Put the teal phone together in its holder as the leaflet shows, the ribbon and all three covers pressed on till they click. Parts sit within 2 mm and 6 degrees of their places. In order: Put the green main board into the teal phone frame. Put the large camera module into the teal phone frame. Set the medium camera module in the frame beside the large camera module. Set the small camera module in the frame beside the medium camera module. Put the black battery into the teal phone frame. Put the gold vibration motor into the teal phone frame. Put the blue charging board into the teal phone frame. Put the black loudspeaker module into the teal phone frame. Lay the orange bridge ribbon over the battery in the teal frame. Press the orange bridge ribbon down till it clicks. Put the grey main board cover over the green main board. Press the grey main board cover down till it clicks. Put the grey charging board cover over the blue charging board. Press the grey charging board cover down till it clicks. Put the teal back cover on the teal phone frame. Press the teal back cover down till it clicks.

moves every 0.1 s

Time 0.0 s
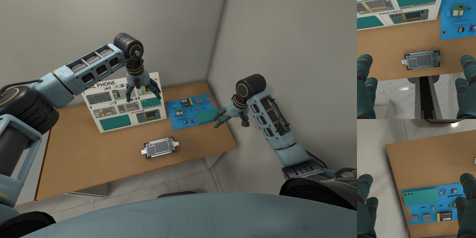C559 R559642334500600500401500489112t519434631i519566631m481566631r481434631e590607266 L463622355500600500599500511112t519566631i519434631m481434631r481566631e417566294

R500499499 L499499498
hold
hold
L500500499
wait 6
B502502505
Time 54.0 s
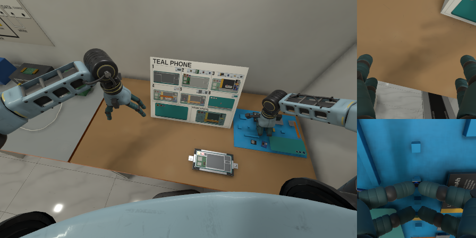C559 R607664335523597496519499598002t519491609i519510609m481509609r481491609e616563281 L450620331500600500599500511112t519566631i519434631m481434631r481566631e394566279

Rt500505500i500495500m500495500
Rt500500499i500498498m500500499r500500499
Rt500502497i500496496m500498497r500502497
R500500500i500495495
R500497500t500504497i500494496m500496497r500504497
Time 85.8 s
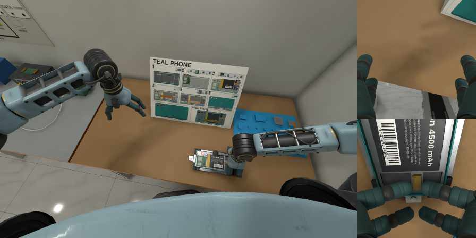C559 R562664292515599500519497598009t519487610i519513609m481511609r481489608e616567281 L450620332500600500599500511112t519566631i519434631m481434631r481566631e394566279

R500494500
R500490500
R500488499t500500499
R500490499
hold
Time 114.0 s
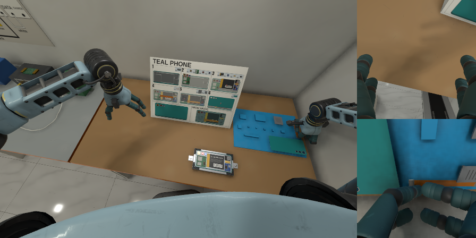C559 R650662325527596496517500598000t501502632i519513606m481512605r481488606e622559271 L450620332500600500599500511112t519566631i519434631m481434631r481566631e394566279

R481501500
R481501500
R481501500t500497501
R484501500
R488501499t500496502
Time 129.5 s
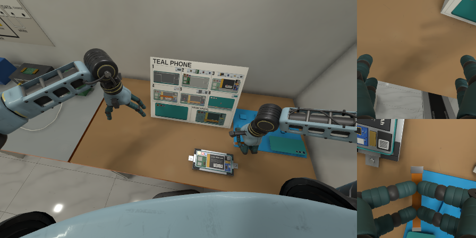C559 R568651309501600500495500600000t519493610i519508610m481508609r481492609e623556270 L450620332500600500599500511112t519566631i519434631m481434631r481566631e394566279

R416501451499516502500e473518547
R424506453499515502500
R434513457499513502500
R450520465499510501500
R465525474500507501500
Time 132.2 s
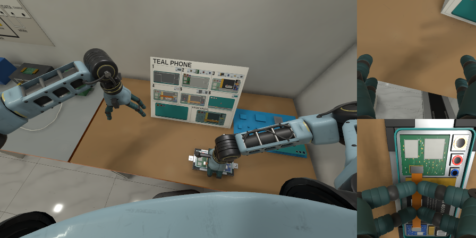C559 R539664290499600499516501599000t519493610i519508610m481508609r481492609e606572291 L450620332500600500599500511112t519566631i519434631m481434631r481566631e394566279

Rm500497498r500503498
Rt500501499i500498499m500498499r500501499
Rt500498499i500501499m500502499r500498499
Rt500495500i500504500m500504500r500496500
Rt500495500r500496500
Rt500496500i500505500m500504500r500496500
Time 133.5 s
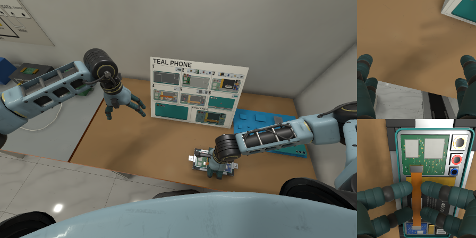C559 R539663290499600499516501599008t519488609i519512609m481512609r481488609e607571290 L450620332500600500599500511112t519566631i519434631m481434631r481566631e394566279

hold
hold
Rt500505500i500495500m500495500r500505500
hold
Rt500505500i500495500r500505500
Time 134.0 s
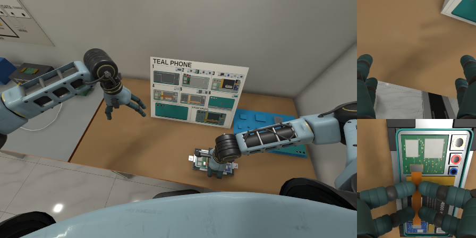C559 R539663290499600499516501599000t519492609i519509609m481509609r481491609e607571290 L450620332500600500599500511112t519566631i519434631m481434631r481566631e394566279

Rt500504500i500495500m500495500r500505500
R500500499t500501499i500499499m500499499r500501499
R500502499t500502498i500497498m500498498r500502498
R500505499t500502499i500497498m500497498r500503498
R500508499t500502499m500497499
R500509499
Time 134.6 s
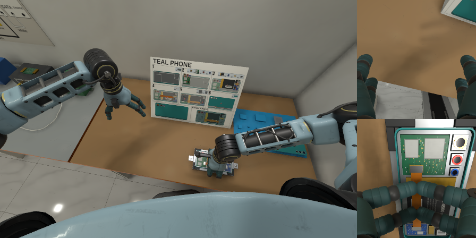C559 R539664290499600499516501599000t519494609i519507609m481506608r481494608e606572291 L450620332500600500599500511112t519566631i519434631m481434631r481566631e394566279

R500510499r500502499e495502504
R500511499
R501511499
hold
R501510499
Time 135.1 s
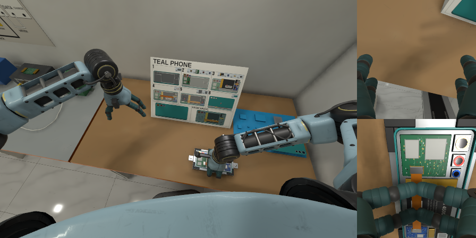C559 R539665291499600500516500599000t519495607i519506607m481506606r481494606e606572292 L450620332500600500599500511112t519566631i519434631m481434631r481566631e395566280

R501508499
R501504499
R501501499
R501497499
R501494499
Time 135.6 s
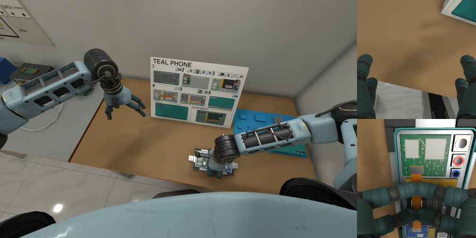C559 R539664290499600499516501599000t519494608i519506608m481506607r481494607e606571291 L450620332500600500599500511112t519566631i519434631m481434631r481566631e395566279

R501493499
R501491501t500501500i500499500m500499500r500501500
R503488503t500496500i500503500m500504500r500497500
R508488510t500491500i500508500m500509500r500491500
R514489518t500490500i500510500m500510500r500490500
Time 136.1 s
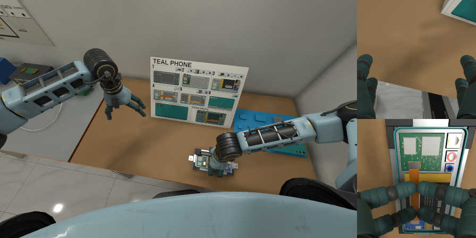C559 R540661291499600499516501599002t519491609i519509609m481509609r481491609e608569290 L450619332500600500599500511112t519566631i519434631m481434631r481566631e394566279

R519492526t500492500
R523495531
R522498529
R517499523
R512499514
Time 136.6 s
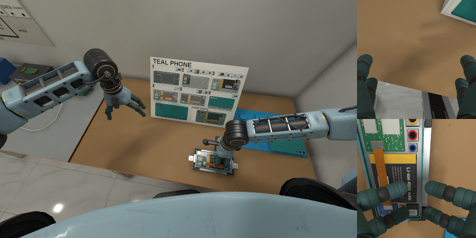C559 R548659301499600499516501599018t519483609i519517609m481517609r481483609e612565287 L450620332500600500599500511112t519566631i519434631m481434631r481566631e394566279

R506499507
hold
hold
hold
hold
R500498499t500490502i500510502m500510502r500490502
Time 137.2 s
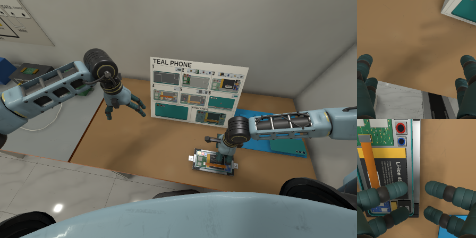C559 R549659303499600499516501599018t519483609i519517609m481517609r481483609e613564286 L450620332500600500599500511112t519566631i519434631m481434631r481566631e394566279

R501495500t500489503i500511503m500511503r500489503
R507490503
R516486508
R533484516
R550484525
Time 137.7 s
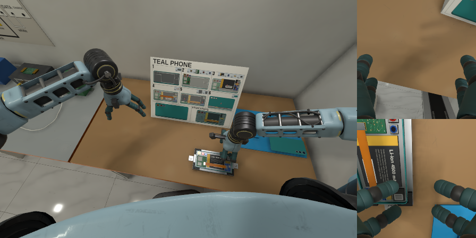C559 R555655307499600499516501599039t519472612i519528612m481527612r481472612e616562283 L450620331500600500599500511112t519566631i519434631m481434631r481566631e394566279

R566488534
R577493539
R583497543
R587499544
R587499545e504493493
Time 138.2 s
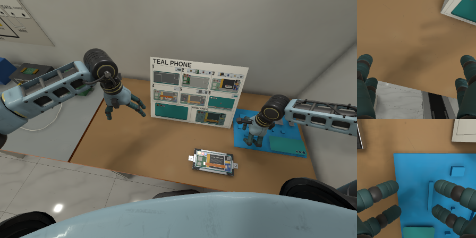C559 R584653322499600499516501599039t519472612i519528612m481527612r481472612e623556271 L450620332500600500599500511112t519566631i519434631m481434631r481566631e394566279

R588499545
R588498545501501498500
R587499544
R583503542
R576508539
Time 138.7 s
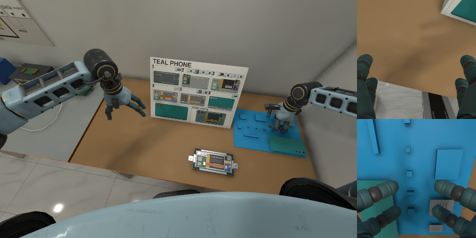C559 R618653339499600499517501599039t519472612i519528612m481527612r481472612e621556274 L450620332500600500599500511112t519566631i519434631m481434631r481566631e394566279

R561514532
R545517524
R526518514
R513517507
R504513502
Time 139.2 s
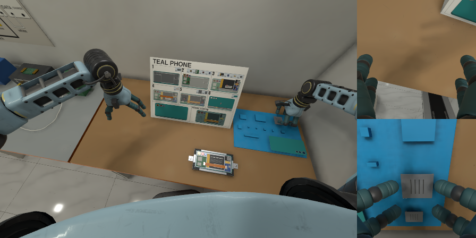C559 R633660347500600499517501599039t519472612i519528612m481527612r481472612e614564284 L450620331500600500599500511112t519566631i519434631m481434631r481566631e394566278

R500508500
R499504499
hold
hold
hold
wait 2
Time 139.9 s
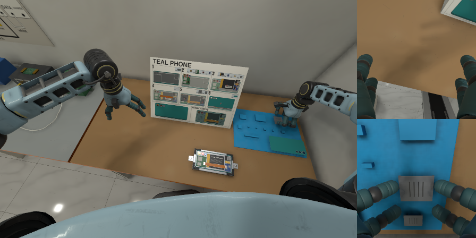C559 R633661347500600499517500599039t519472612i519528612m481527612r481472612e613565285 L450620331500600500599500511112t519566631i519434631m481434631r481566631e394566279

hold
R498498499
hold
R498498499
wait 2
R499501498
R499503498
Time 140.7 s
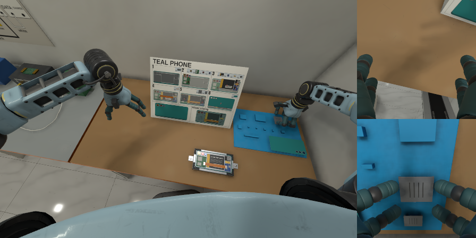C559 R632661347500600499517500599039t519472612i519528612m481527612r481472612e613565285 L450620331500600500599500511112t519566631i519434631m481434631r481566631e394566279

R499507498
R499510499
R499510499
R499509498
R499505498501500499500
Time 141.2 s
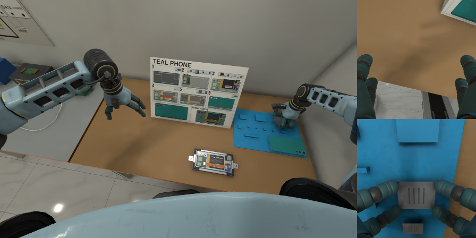C559 R632665347500600499517500599039t519472612i519528612m481527612r481472612e611568286 L450620331500600500599500511112t519566631i519434631m481434631r481566631e394566279

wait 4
Rm500497498
hold
hold
Rm500497498
Rm500497499
Rt500502499i500497499m500498499r500503499
Rt500504498i500494498m500496498r500506498
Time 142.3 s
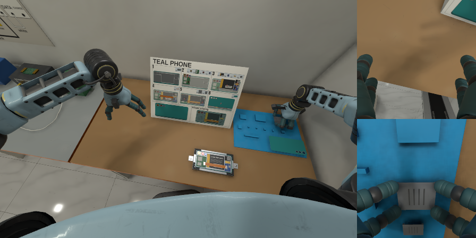C559 R633665347501600500517500599038t519473611i519527612m481525610r481473612e611568286 L450620331500600500599500511112t519566631i519434631m481434631r481566631e394566279

hold
Ri500494497m500495497r500506497
R499499499t500503499i500495498m500493497e498498504
R499496499
R499492499500500500500
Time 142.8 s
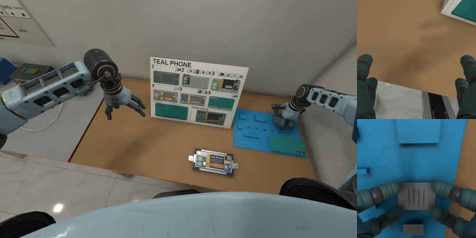C559 R632665347501600500517500599034t519475610i519525611m481525610r481475610e611567287 L450620331500600500599500511112t519566631i519434631m481434631r481566631e394566279

R500488499r500505498
R500486498
R500486498
hold
hold
